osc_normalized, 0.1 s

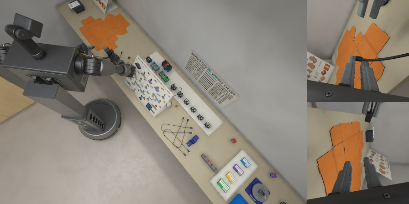R 578 -118 901, 69 67 -27, 8 30 95, 24. L 567 5 915, 75 -55 -37, -41 4 -91, 12. Base. Camera -415 -634 2284, 33 -2 -94, 10 -99 6

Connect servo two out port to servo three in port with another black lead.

[0.001, -0.045, -0.020, -0.106, -0.026, -0.008, 0.57, 0.006, 0.020, -0.001, 0.009, 0.080, -0.013, 1.00, 0.000, 0.000, 0.000]
